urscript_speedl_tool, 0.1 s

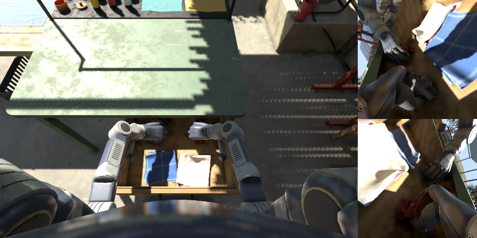R 87 814 312, 0 92 39, -100 0 0, 26, tips 16 21 124, 21 63 125, 4 62 125, -12 58 121, -28 59 110. L -107 815 311, 0 92 39, -100 0 0, 31, tips 14 -24 124, 21 -70 126, 4 -70 125, -13 -70 122, -27 -72 109. Base. Head 0 64. Camera 1480, 0 90 44, 100 0 0

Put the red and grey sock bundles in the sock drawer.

speedl(in_tool([-0.001, 0.000, 0.020, 0.00, 0.00, 0.00]), a=5) # right
rq_move(193) # right
set_thumb([0.000, 0.000, 0.000]) # right
set_index([0.000, 0.000, 0.000]) # right
set_middle([0.000, 0.000, 0.000]) # right
set_ring([0.000, 0.000, 0.000]) # right
set_little([0.000, 0.000, 0.000]) # right
speedl(in_tool([0.004, 0.000, 0.017, 0.00, 0.00, 0.00]), a=5) # left
rq_move(174) # left
set_thumb([0.010, 0.006, 0.001]) # left
set_index([0.000, 0.000, 0.000]) # left
set_middle([0.000, 0.000, 0.000]) # left
set_ring([0.000, 0.000, 0.000]) # left
set_little([0.000, 0.000, 0.000]) # left
set_base([0.000, 0.000, 0.00])
set_head([0.00, 0.00])
